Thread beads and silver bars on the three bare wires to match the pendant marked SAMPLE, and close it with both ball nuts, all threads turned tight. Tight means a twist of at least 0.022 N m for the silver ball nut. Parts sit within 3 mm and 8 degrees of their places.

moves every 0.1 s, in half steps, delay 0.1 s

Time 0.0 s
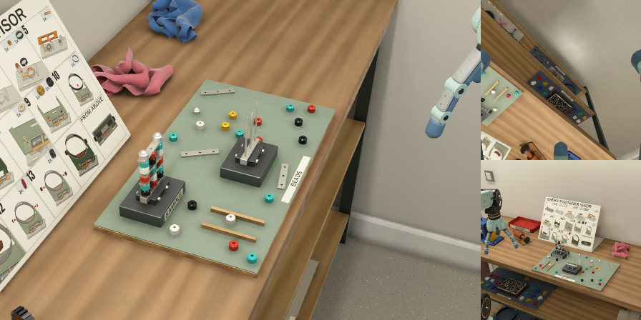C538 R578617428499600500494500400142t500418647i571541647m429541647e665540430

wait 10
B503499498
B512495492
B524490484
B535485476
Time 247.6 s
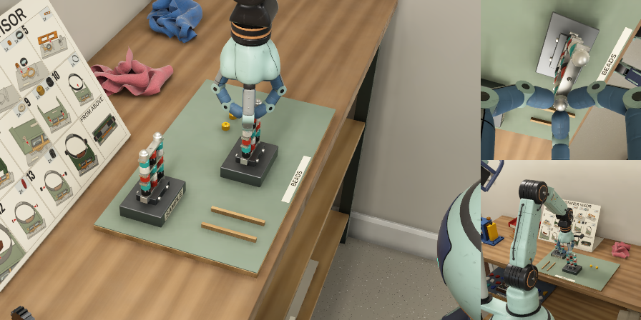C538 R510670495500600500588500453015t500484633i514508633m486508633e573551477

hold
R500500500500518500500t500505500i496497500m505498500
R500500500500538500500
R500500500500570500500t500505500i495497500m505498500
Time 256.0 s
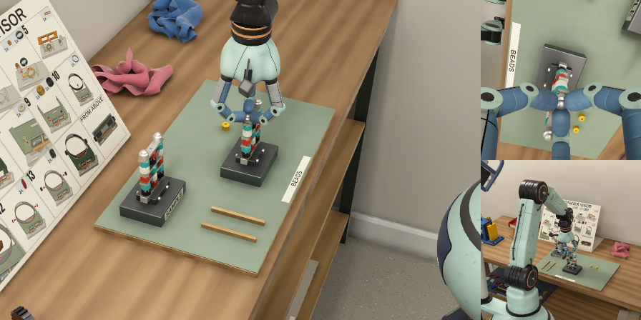C538 R510670495500600500432500573008t500488632i511506632m490506632e574551476

R500502500500616500500
R500502500500616500500
R500502500502614501500
R500502500502614501500
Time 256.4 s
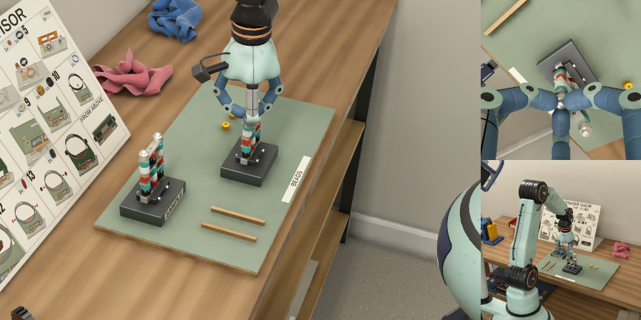C538 R510670495500600500502500600008t500488632i511506632m490506632e574551477

R500502500500616500500
R499502502500616500500
R499502502502614499500
R500502500502616499500
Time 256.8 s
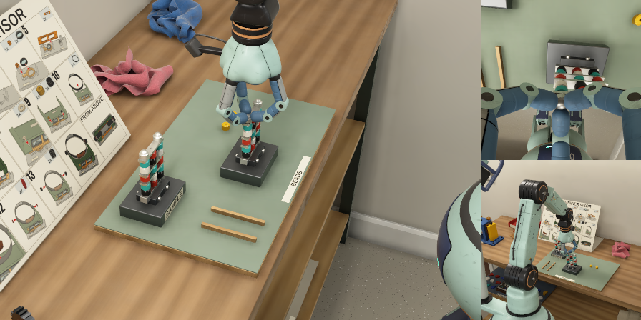C538 R510670495500600500585500553008t500488632i510506632m489506632e574551477

R500502500500606500500
R499502502500568500500
hold
hold
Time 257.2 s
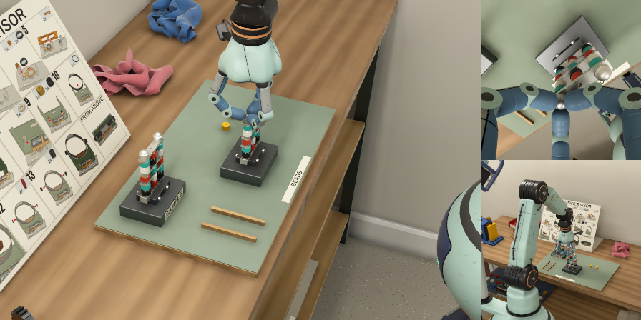C538 R510670495500600500600500493008t500488632i510506632m489506632e573551477

hold
R500500500500492500500t500501499i499499499m502499499
R500498500500476500500t500501500i500499500m501500500
R499498502500438500500t500498500i502501500m498501500
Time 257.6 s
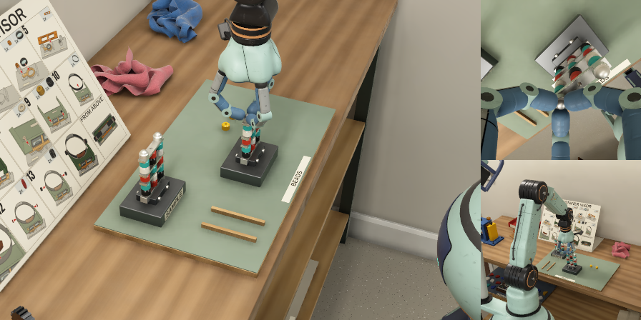C538 R510670495500600500600500498008t500488632i511506632m489506632e574551476

R499498502499402502500t500497500
R500498500498386501500m498501500
R500500500498384499500i501501500m498501500
R500500500500384500500i501501500
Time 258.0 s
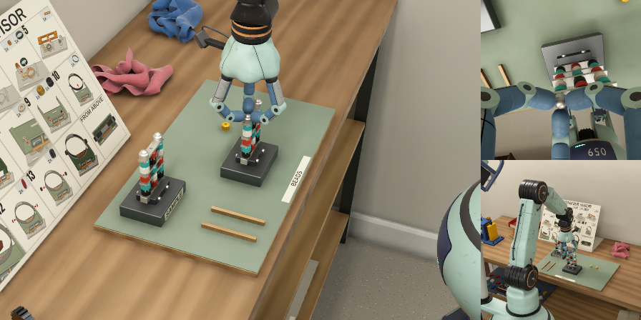C538 R510669495500600500583500556012t500485632i512507632m488507632e574551476

R500500500500382500500
R500500500498384499500i501501501
R500500500498384499500t500499501
R500500500498384499500
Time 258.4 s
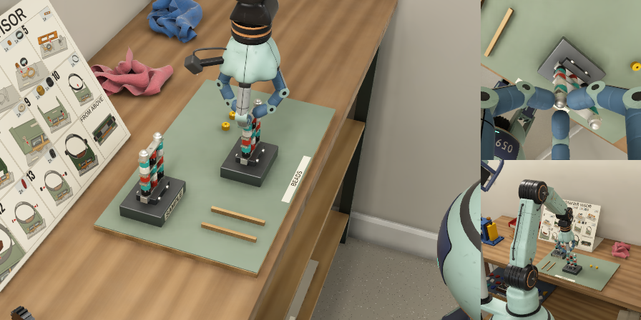C538 R510670495500600500509500600014t500485632i513508632m487507632e574551476

R500500500498384499500
R500500500498384501500
R500500500498382501500
R500500500500382500500
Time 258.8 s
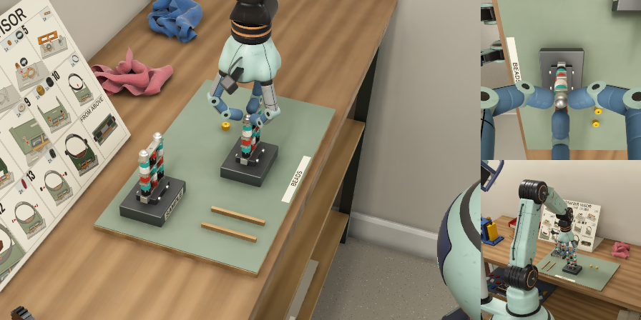C538 R510669495500600500421500561015t500484633i513508633m486507632e574551477

R500500500500384500500
R500500500498384499500
R500500500498384499500
R500500500500384500500
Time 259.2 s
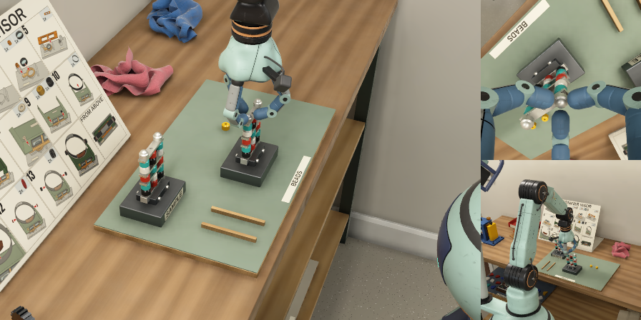C538 R510669495500600500401500487015t500484633i513508633m486507632e574551477

R500500500500384500500
R500500500498382499500
R500502500498382499500
R500500500499382502500
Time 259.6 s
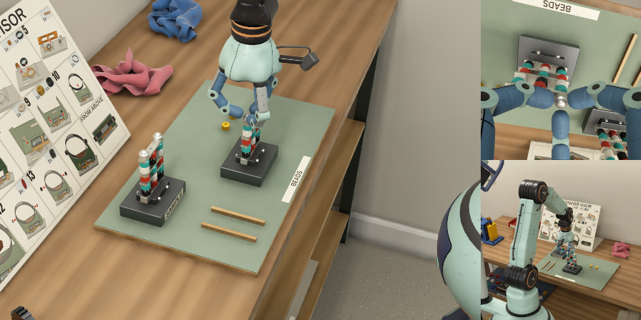C538 R510670495500600500457500410015t500484633i513508633m486507632e574551477

R500500500499382502500
R500500500500384500500
R500500500498384499500
R500502500498382499500
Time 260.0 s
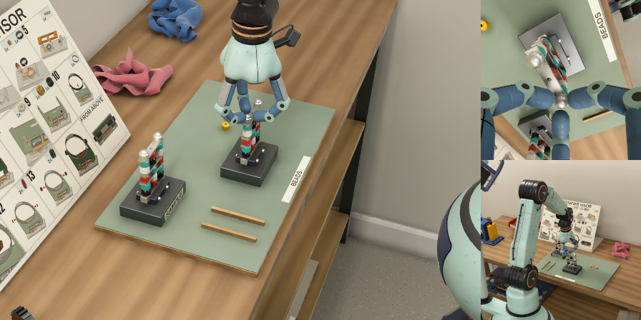C538 R510670495500600500533500405015t500484633i513508633m486507632e574551476

R500504500500392500500
R500504500500432500500
hold
R500500500500496500500
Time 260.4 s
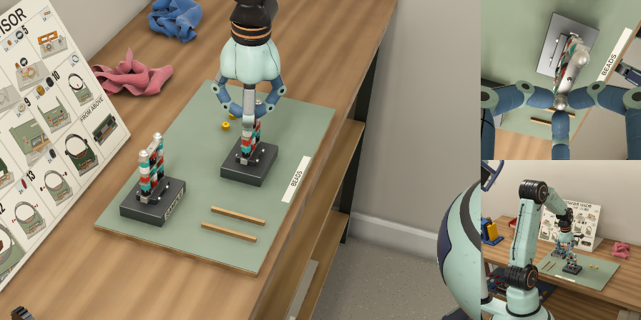C538 R510670495500600500588500452015t500484633i513508633m486507632e573551477

hold
hold
R500500500500516500500t500505500i496497500m504498501
R500500500500538500500
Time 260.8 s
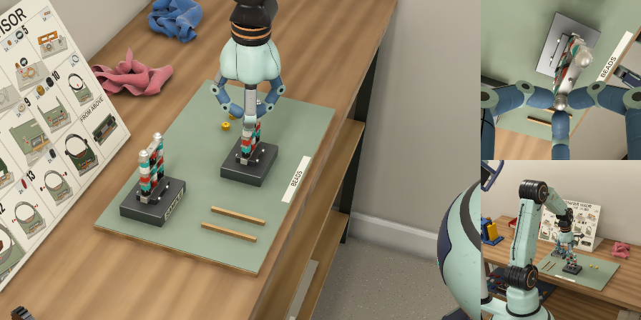C538 R510670495500600500589500454015t500484633i513508633m486507632e573551477

R500500500500572500500t500505500i496497500m504498500
R500500500502600501500t500501499i499499499m502499499
R500500500502612501500t500502497i496498496m504497496
R500502500500614500500t500504496i494497494m506496494
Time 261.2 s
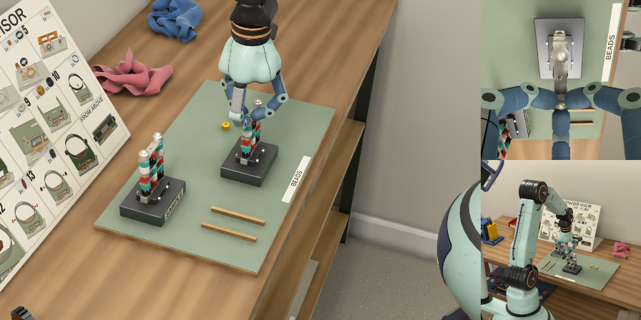C538 R510670495500600500554500416009t500488633i511506634m489507634e574551477

R500502500500616500500t500503498i495498497m505497496
R500502500501618498500i496498498m504498498
R500500500501618498500i495497497m505497497
R500502500502614501500t500503498
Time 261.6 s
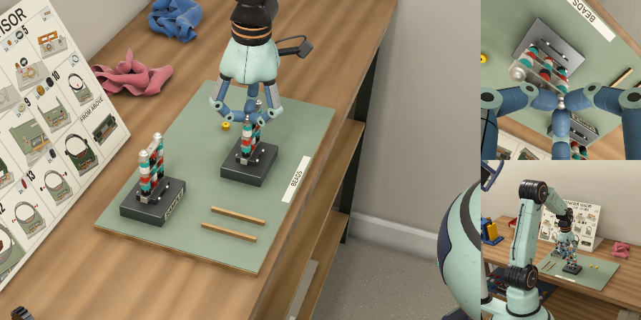C538 R510670495500600500470500405008t500488632i511506632m489506632e574551477

R500502500502614501500
R500502500500618500500
R500502500500616500500
R500502500500616500500
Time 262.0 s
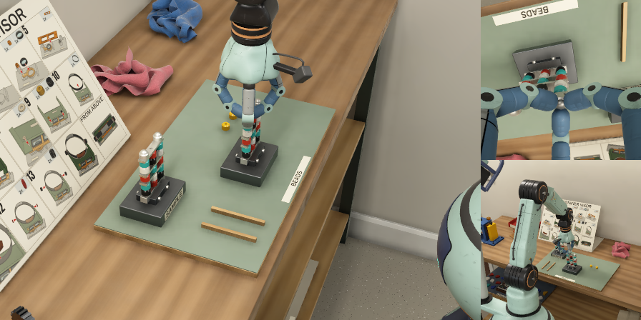C538 R510670495500600500404500472008t500488632i511506632m490506632e574551477

R500502500501618498500
R500502500502616499500
R500502500502616501500
R500502500502616501500
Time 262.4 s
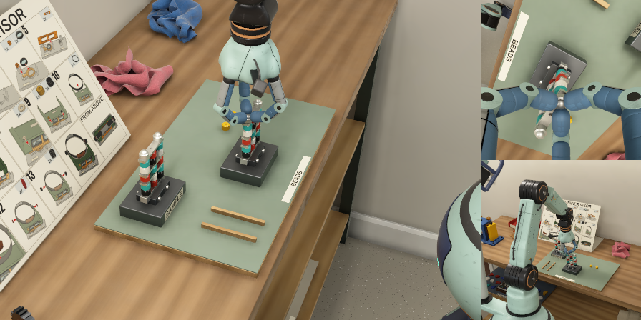C538 R510670495501600500412500547008t500488632i511506632m490506632e573551477

R500502500500616500500
R500502500500616500500
R500502500502616501500
R500502500502616501500
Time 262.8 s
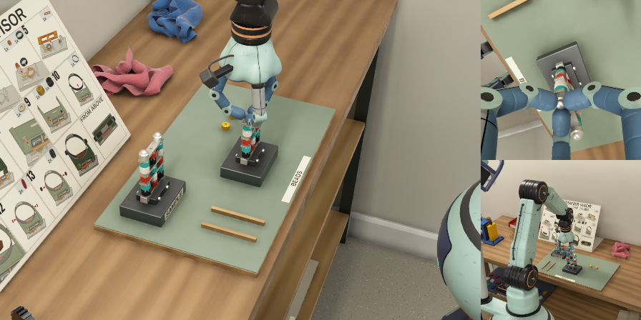C538 R510670495500600500491500600008t500488632i511505632m490506632e574551477

R500502500502616501500
R500502500500614500500
R500502500500616500500t500504498i494499497m504496497
R500502500502616499500
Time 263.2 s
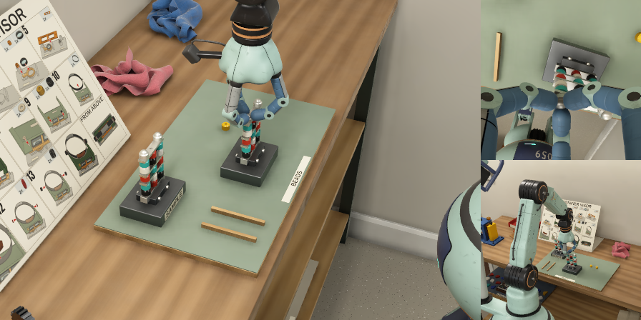C538 R510670495500600500571500570008t500488632i511505632m490506632e574551477

R500502500502618499500
R500502500500606500500
R500502500500568500500m503494496
hold
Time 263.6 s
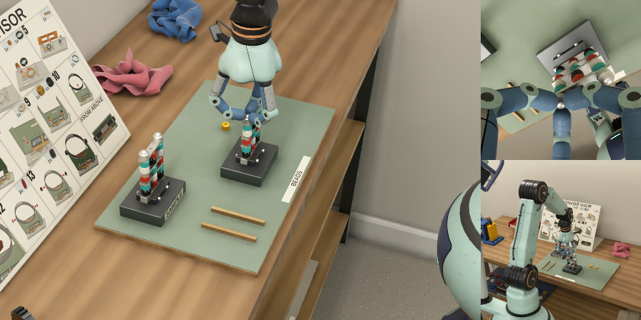C538 R510670495500600500600500503008t500488632i511505632m490507632e574551477

R500504500500504500500
hold
hold
R499498502t500502499i496499498m502498498
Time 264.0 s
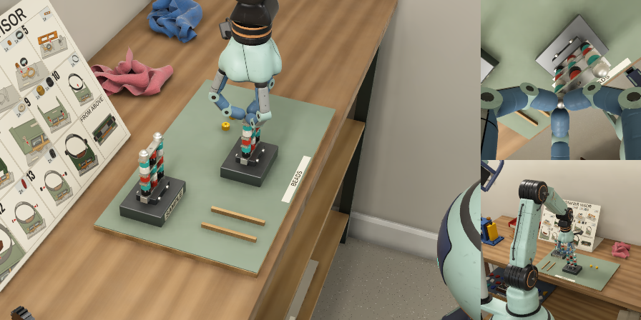C538 R510670495500600500600500492008t500488632i511505632m489505632e574551477

R499490502t500501500i499500500m501500500
R500478500t500498500i502501500m499501500
R500464500t500495500i505502500m496503500
R500444500t500483501i515508501m485509501
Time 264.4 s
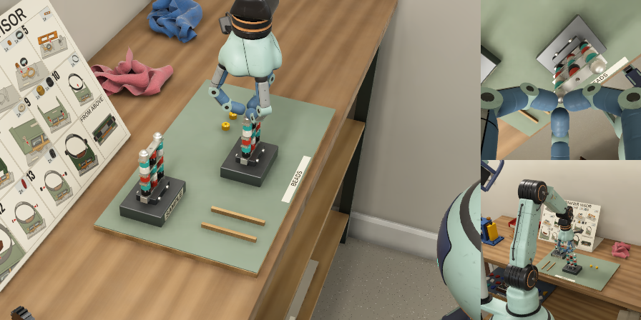C538 R510665495500600500600500492011t500486632i512506632m488506632e576549476

R504426499t500483502i515509501m486509501
R521418493t500488501
R537422485
R551436481
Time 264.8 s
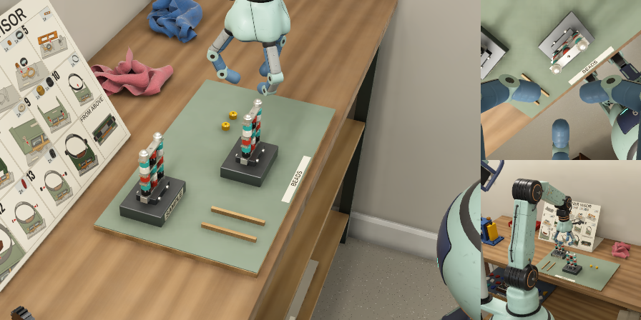C538 R513650494500600500600500492042t500470634i525514633m475514633e584546473

R560452479t500500499m499501500
R553470479
R539484486
R521492493
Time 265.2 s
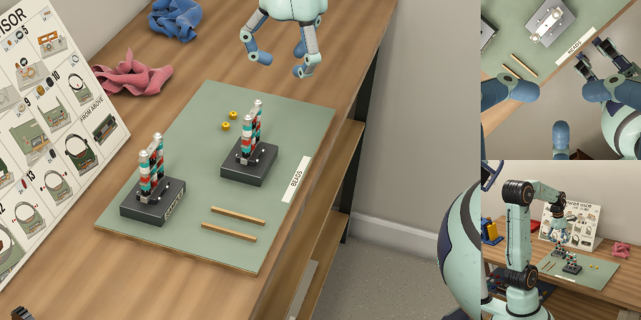C538 R525641490499600500600501492045t500469633i527515633m474515633e600541469

hold
hold
hold
hold
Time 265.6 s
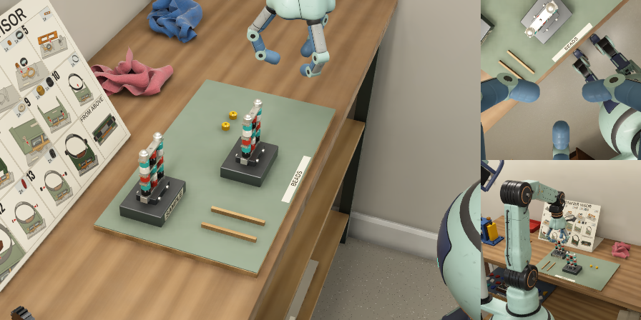C538 R527640489500600500600500492045t500469633i527515633m474515633e603541468

hold
hold
hold
hold
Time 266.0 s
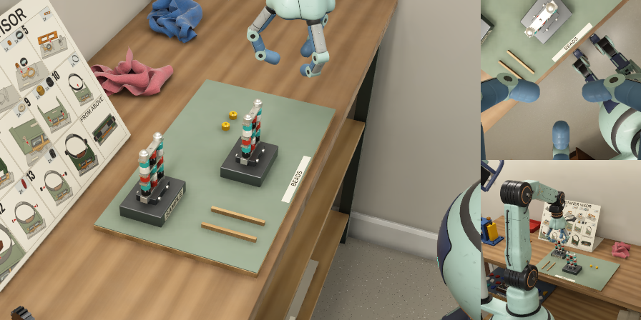C538 R527640489500600500600500492045t500469633i527515633m474515633e603541468

hold
hold
hold
hold
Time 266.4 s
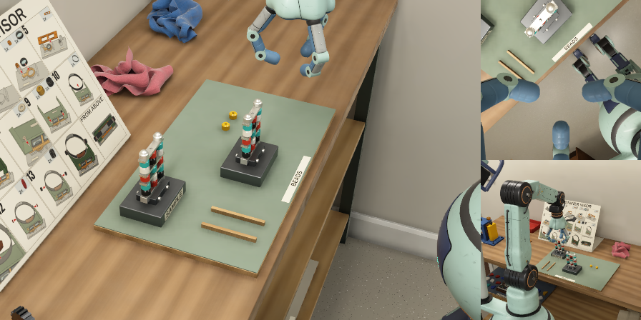C538 R527640489500600500600500492045t500469633i527515633m474515633e603541468

done
